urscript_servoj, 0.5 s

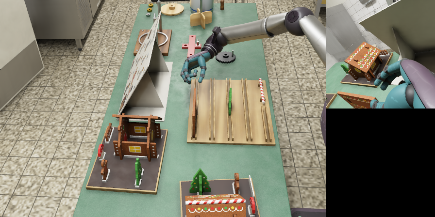R joints 64 81 39 47 30 79 -42, 574 -279 143, -6 91 -41, 100 8 3, 26, tips 15 26 125, 24 67 126, 6 67 125, -10 40 66, -22 39 59. Torso joints 752. Base. Camera 521 968 1058, 11 -76 -64, -99 -10 -6
servoj([1.1221, 1.4123, 0.6879, 0.8249, 0.5256, 1.3848, -0.7317])
rq_move(187)
set_thumb([0.015, 0.026, 0.125])
set_index([0.024, 0.067, 0.126])
set_middle([0.006, 0.067, 0.125])
set_ring([-0.010, 0.040, 0.066])
set_little([-0.022, 0.039, 0.059])
set_torso([0.752])
set_base([0.000, 0.000, 0.0000])

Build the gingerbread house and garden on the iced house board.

servoj([1.1401, 1.5124, 0.6795, 0.8199, 0.5592, 1.3340, -0.7326])
set_thumb([0.015, 0.027, 0.125])
set_index([0.024, 0.067, 0.125])
set_ring([-0.010, 0.040, 0.065])
set_little([-0.021, 0.039, 0.059])
